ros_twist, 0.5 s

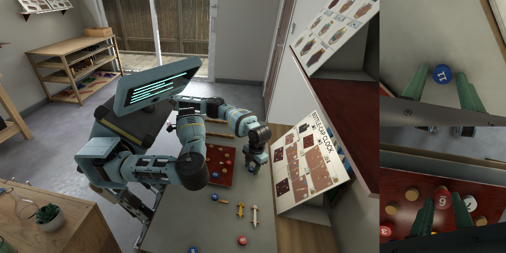R 311 20 927, 0 -2 -100, -36 93 -2, 29. L 626 14 880, -1 1 -100, 69 -73 -1, 46. Base. Camera 508 -685 1606, -21 78 -59, 97 24 -3

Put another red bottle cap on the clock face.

right_twist: {linear: {x: -0.005, y: -0.002, z: -0.020}, angular: {x: 0.00, y: 0.00, z: 0.05}}
right_gripper: {position: 0.024}
left_twist: {linear: {x: 0.000, y: 0.000, z: 0.000}, angular: {x: 0.00, y: 0.00, z: 0.00}}
left_gripper: {position: 0.046}
cmd_vel: {linear: {x: 0.000, y: 0.000}, angular: {z: 0.000}}
